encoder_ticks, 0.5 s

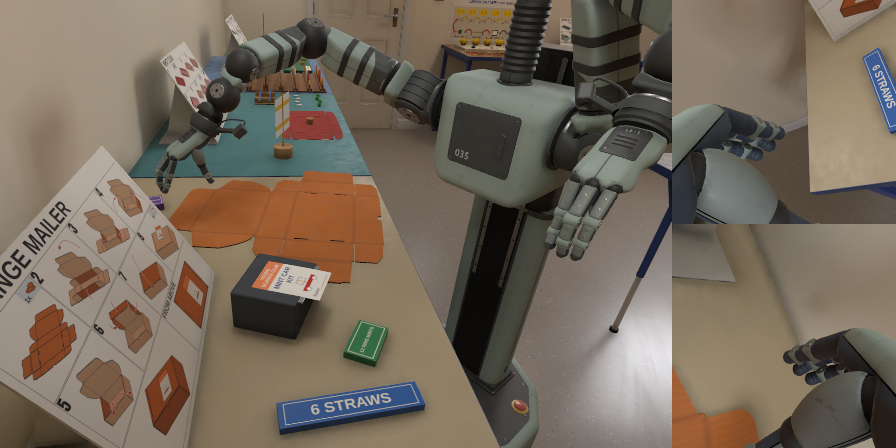R joints 133 55 38 88 43 -2 -53, 586 -398 914, 2 0 -100, 100 -8 2, 81, tips 13 -10 103, 18 89 104, 3 90 105, -10 90 102. L joints 170 -19 -51 122 -51 -23 -7, 421 305 1082, 0 0 -100, -100 0 0, 81, tips 13 10 103, 18 -89 104, 3 -89 105, -11 -90 102. Torso joints 641. Base. Camera 906 445 1318, -58 -65 -50, -76 65 4
3560,2674,2481,3048,2542,2027,1450,81,13,-10,103,18,89,104,3,90,105,-10,90,102,3983,1828,1470,3435,1472,1784,1973,81,13,10,103,18,-89,104,3,-89,105,-11,-90,102,641,0,0,2048

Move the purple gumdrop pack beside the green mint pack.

3425,2621,2451,2696,2460,1861,1383,81,13,-10,103,18,88,104,3,89,105,-10,90,102,3982,1828,1470,3435,1472,1784,1973,81,13,10,103,18,-89,104,3,-89,105,-11,-90,102,641,0,0,2048
